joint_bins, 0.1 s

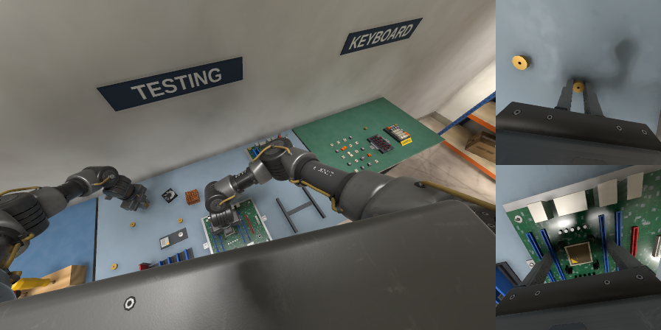R joints 58 -10 -117 84 -66 -29 -7, 301 40 37, 0 0 -100, 22 -98 0, 101. L joints 55 41 -93 60 -54 -9 -1, 500 427 17, 0 0 -100, 95 -31 0, 20. Torso joints 931. Base. Camera 119 -14 814, 53 -11 -84, -20 -98 0

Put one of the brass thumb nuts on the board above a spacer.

127 129 128 128 131 127 126 255 128 128 128 128 128 128 128 0 128 128 128 128
